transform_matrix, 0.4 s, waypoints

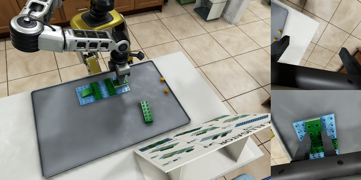R 372 -139 47, 0 0 -100, 97 -23 1, 24. L 347 247 330, 0 0 -100, 0 100 0, 110. Base. Camera 835 -446 711, -45 40 -80, 59 80 6
right matrix: 0.225 0.974 0.005 0.372 0.974 -0.225 -0.002 -0.139 -0.001 0.005 -1.000 0.047; gripper: 0.024
left matrix: -1.000 -0.001 -0.002 0.347 -0.001 1.000 0.001 0.247 0.002 0.001 -1.000 0.330; gripper: 0.110
base: 0.000 0.000 0.000

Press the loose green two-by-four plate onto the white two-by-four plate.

right matrix: 0.226 0.974 0.003 0.372 0.974 -0.226 -0.003 -0.139 -0.002 0.004 -1.000 0.031; gripper: 0.001
left matrix: -1.000 -0.001 -0.003 0.348 -0.001 1.000 0.001 0.247 0.003 0.001 -1.000 0.330
